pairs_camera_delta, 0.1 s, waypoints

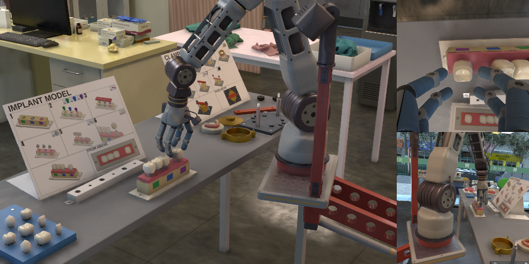R -78 48 1843, -10 89 45, -61 30 -74, 47, tips 18 -31 146, 18 32 146, -18 25 146, -18 -25 146. Base. Camera 826, 0 -93 -37

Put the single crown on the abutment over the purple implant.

position x=+10 y=-28 z=-11 rotation rx=-0.2 ry=+0.2 rz=+0.2 grip=-4 thumb thumb_x=+1 thumb_y=+2 thumb_z=+1 index index_x=+0 index_y=-2 index_z=+0 middle middle_x=+0 middle_y=+3 middle_z=+1 ring ring_x=+0 ring_y=-3 ring_z=+0 | base forward=+0 left=+0 turn_left=+0.0
